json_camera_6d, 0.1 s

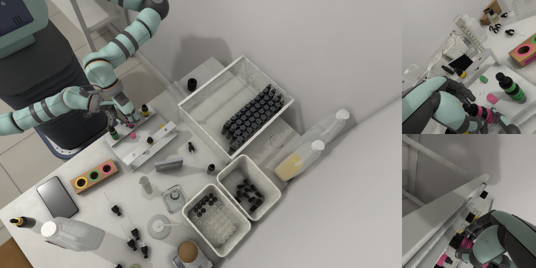R -262 -47 953, 63 77 8, 72 -61 33, 17, tips 12 23 104, 20 52 106, 5 53 105. L -255 -59 909, -9 38 92, -76 -62 18, 29, tips 13 -19 105, 20 -60 105, 5 -60 105. Base. Camera 928, 9 -38 -92
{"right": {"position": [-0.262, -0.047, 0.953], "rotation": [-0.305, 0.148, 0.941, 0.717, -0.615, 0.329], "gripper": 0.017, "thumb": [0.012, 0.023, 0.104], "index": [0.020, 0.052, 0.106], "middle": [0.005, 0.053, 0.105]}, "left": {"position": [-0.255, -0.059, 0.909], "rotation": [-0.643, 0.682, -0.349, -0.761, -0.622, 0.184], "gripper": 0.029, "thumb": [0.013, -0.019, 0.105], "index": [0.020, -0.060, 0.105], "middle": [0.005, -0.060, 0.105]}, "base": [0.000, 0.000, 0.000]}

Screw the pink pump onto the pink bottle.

{"right": {"position": [-0.262, -0.046, 0.953], "rotation": [-0.305, 0.148, 0.941, 0.717, -0.615, 0.329], "gripper": 0.002, "thumb": [0.016, 0.054, 0.091], "index": [0.017, 0.035, 0.099], "middle": [0.004, 0.039, 0.099]}, "left": {"position": [-0.255, -0.058, 0.910], "rotation": [-0.643, 0.682, -0.347, -0.760, -0.623, 0.184], "gripper": 0.029, "thumb": [0.013, -0.019, 0.105], "index": [0.020, -0.060, 0.105], "middle": [0.005, -0.060, 0.105]}, "base": [0.000, 0.000, 0.000]}
